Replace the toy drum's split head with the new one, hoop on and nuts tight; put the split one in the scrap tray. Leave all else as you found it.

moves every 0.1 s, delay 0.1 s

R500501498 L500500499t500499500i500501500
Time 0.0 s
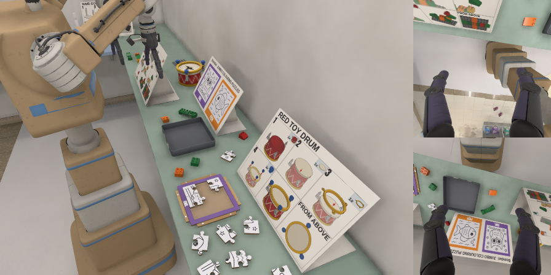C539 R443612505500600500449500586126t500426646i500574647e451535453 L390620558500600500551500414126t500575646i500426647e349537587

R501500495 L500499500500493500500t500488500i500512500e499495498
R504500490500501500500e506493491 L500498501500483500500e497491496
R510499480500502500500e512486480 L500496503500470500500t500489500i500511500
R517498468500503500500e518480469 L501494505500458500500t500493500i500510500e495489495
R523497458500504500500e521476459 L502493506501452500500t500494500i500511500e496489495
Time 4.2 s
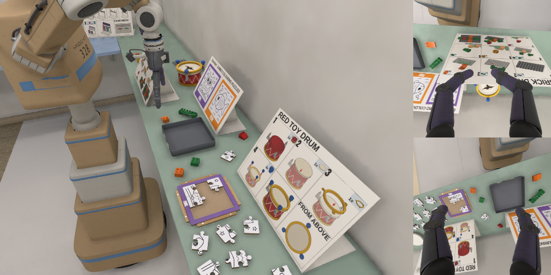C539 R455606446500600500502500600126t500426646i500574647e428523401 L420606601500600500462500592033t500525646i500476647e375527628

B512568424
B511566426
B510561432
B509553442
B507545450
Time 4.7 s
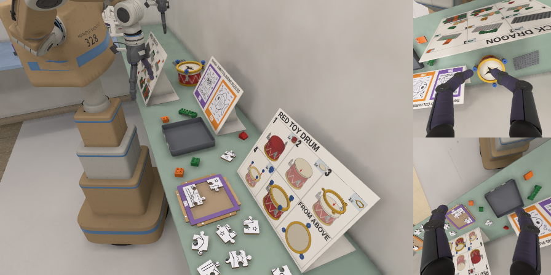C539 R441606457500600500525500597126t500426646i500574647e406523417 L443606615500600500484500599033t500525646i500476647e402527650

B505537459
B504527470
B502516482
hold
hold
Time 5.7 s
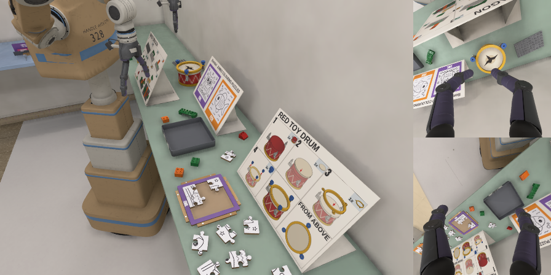C539 R435606462500600500536500593126t500426646i500574647e394523429 L457608620500600500497500600033t500525646i500476647e423528660

L523531514500504500500
L529538518500505499500
L532543520500506499500
L533545520500506499500e520527495
L534545521500506499500e521533494
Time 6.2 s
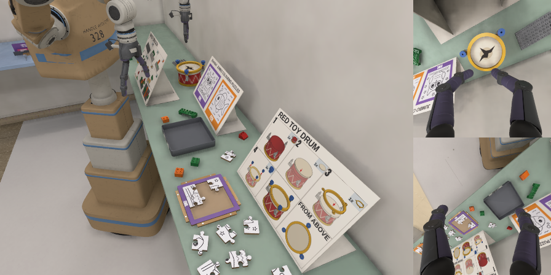C539 R435606462500600500536500593126t500426646i500574647e394523429 L470626628499600499505501600033t500525646i500476647e430536659

L534544521500506498500e519536494
L534545521501506498500e519539491
L530541518501506498500e518533486
L525535515501505499500e515528486
L516526510e510520490
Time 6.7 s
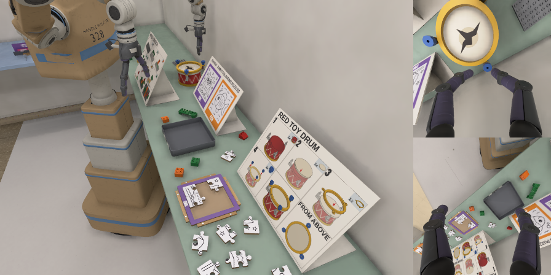C539 R435606462500600500536500593126t500426646i500574647e394523429 L488649639499600500516500599033t500525646i500476647e442556652

L507518505500501498500e504513494
L502509501e501506501
L500503500e500502502
Le500500501
hold
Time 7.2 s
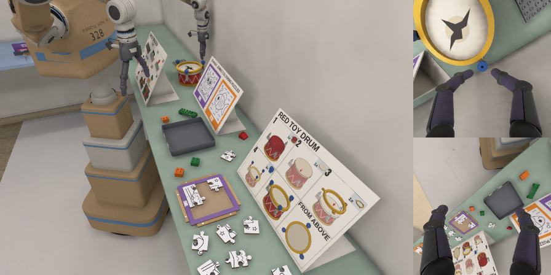C539 R435606462500600500536500593126t500426646i500574647e394523429 L490654640500600500517500599033t500525646i500476647e443560651

hold
L499504500500501500500
L499509500500503500500
L499514500500503500500
L499517500500503500500
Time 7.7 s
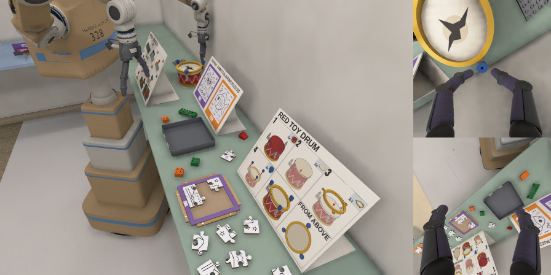C539 R435606462500600500536500593126t500426646i500574647e394523428 L491656640500600500520500598033t500525646i500476647e443561651

L499515499
L499512499
L499506499
L499503500
hold
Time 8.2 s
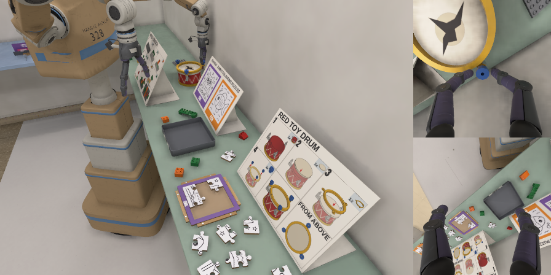C539 R435606462500600500536500593126t500426646i500574647e394523428 L490662640500600500522500598033t500525646i500476647e444565650

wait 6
Lt500495500i500506500
hold
L499500500500499500500t500495500
Lt500495500i500505500
L499501500500499500500t500496499i500506498
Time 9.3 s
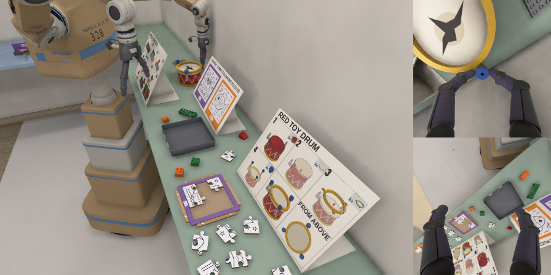C539 R435606462500600500536500593126t500426646i500574647e394523428 L491662640500600500521500598024t500521646i500480647e444565650

Lt500490496i500515494
L498501499t500485493i500523489
L496500499t500484493i500524489
L494500498t500483494i500524490
L493500497t500484494
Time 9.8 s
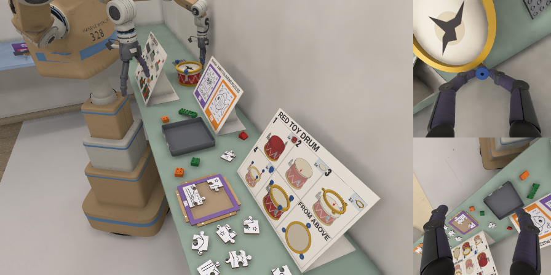C539 R435606462500600500536500593126t500426646i500574647e394523428 L490662640500600500520500598020t500519646i500482646e444565650

L492500497
L492500497t500486495i500520492
Lt500491497i500513496
Lt500493498i500511497
hold
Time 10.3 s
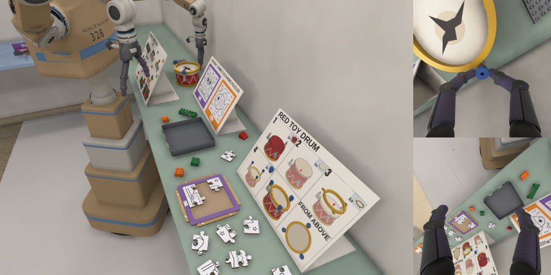C539 R435606462500600500536500593126t500426646i500574647e394523428 L487662639500600500520500598021t500519646i500482647e442564652

hold
L499500500500477500500i500511496
L499500500500454500500
L499500500500443500500
L498500500500443500500t500490496i500513495
L498500500500444500500t500489496i500516494
